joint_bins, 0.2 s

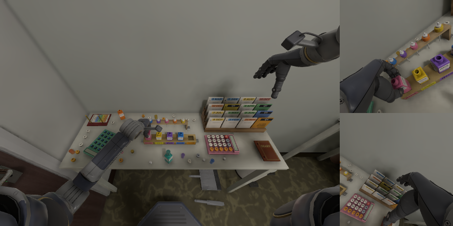R joints 68 92 -50 96 80 -96 24, 484 -343 434, 0 0 -100, 100 0 0, 96, tips 15 -12 123, 21 106 124, 4 106 125, -13 107 122, -28 104 102. L joints 48 32 -79 102 10 -75 39, 502 129 90, 2 -2 -100, -100 0 -2, 26, tips 15 -25 124, 24 -67 126, 6 -67 125, -10 -42 56, -22 -41 51. Torso joints 635. Base. Head 0 48. Camera 112 -1 695, 67 0 -74, 0 -100 0

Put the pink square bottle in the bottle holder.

128 128 128 128 128 128 128 255 128 128 128 128 128 128 128 128 128 128 128 128 128 128 128 129 127 127 127 127 129 128 29 129 127 128 128 129 127 128 128 128 128 128 128 128 128 128 128 128 128 128 128 128
